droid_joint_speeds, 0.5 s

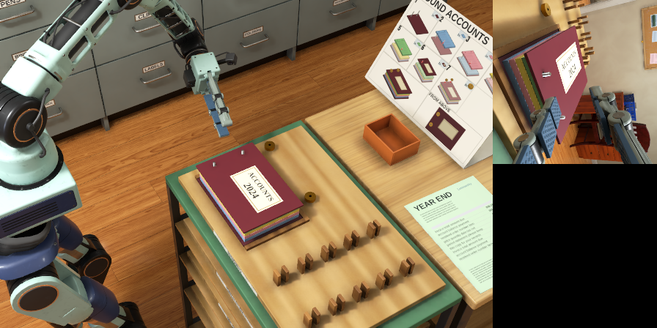R joints -23 65 3 82 127 -94 60, 493 -23 136, -16 -94 -30, 2 -31 95, 40. Torso joints 396. Base. Camera -63 -1075 1285, 34 58 -74, 86 -51 0

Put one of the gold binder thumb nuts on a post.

[0.64, -0.57, 0.36, 0.29, 0.14, 0.85, -0.70, 0.71, 0.000, 0.000, 0.000, 0.000]
